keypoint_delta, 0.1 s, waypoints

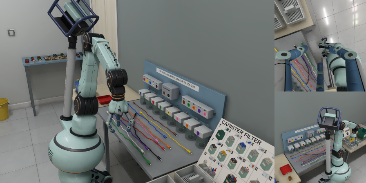R -86 577 987, 1 100 0, -94 1 35, 63, tips 0 -47 147, 31 18 147, -31 18 147. Base. Camera 871, 0 37 93, 100 0 0

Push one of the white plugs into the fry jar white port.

R511511529484501522514501479t500516500i493496500m507496500 B500500500
